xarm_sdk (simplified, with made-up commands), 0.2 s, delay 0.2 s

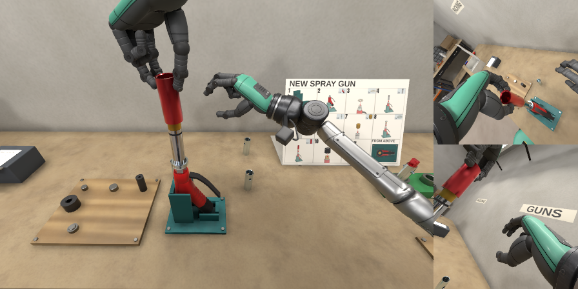R 648 3 1011, 42 76 -49, 25 43 87, 45, tips 15 17 124, 23 77 125, 6 77 125, -10 40 66, -22 39 59. L 507 81 1111, 0 -3 -100, -51 -86 2, 28, tips 15 -24 124, 24 -68 125, 6 -68 125, -10 -42 58, -21 -41 52. Base. Head 0 22. Camera 202 0 1208, 81 0 -59, 0 -100 0
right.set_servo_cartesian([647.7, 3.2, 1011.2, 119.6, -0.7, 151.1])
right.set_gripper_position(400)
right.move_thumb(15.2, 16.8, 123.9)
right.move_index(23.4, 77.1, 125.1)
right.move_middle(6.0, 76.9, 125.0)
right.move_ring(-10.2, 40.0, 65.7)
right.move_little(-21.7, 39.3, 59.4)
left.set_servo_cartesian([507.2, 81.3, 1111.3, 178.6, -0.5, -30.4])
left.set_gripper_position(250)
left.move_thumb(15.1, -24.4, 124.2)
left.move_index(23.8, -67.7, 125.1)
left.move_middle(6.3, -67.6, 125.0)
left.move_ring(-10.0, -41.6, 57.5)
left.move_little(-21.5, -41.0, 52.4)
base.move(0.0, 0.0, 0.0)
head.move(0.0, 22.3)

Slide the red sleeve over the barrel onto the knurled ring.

right.set_servo_cartesian([647.5, 2.9, 1011.2, 119.5, -0.7, 151.1])
right.set_gripper_position(403)
right.move_thumb(15.3, 16.5, 124.0)
right.move_index(23.8, 77.0, 125.2)
right.move_middle(6.0, 77.3, 125.1)
right.move_ring(-10.3, 40.0, 66.3)
right.move_little(-20.7, 38.8, 59.6)
left.set_servo_cartesian([506.2, 80.7, 1090.9, 179.2, -0.1, -30.4])
left.set_gripper_position(120)
left.move_thumb(16.0, -31.2, 122.6)
left.move_index(23.4, -64.3, 124.4)
left.move_middle(6.3, -64.2, 124.0)
left.move_ring(-10.5, -41.2, 58.0)
left.move_little(-20.9, -40.2, 52.9)
